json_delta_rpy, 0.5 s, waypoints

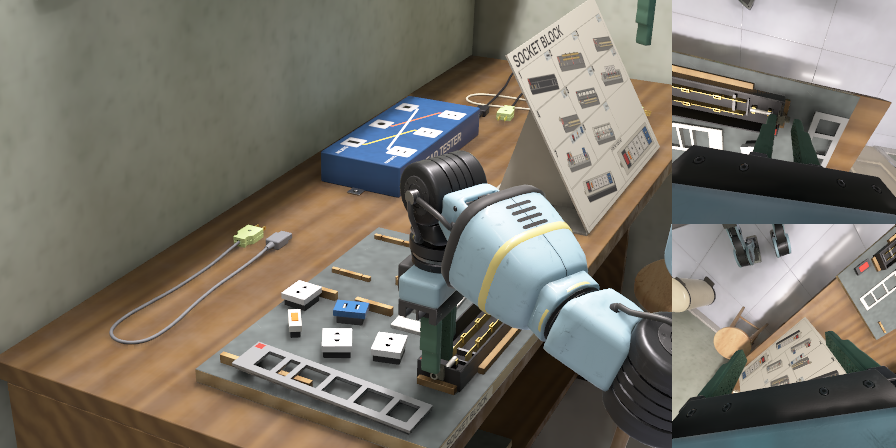R 428 61 324, 0 0 -100, 0 100 0, 110. L 242 597 64, 0 0 -100, -47 88 -1, 22. Base. Camera -617 1253 733, 77 -47 -42, -52 -85 0

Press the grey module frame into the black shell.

{"right": {"position": {"x": 0.2, "y": -0.1, "z": -0.2}}, "left": {"position": {"x": 55.6, "y": 109.5, "z": 19.5}, "rotation": {"roll": 1.4, "pitch": -2.4, "yaw": -0.3}, "grip": 0.60}, "base": {"forward": 0.0, "left": 0.1, "turn_left": 0.0}}
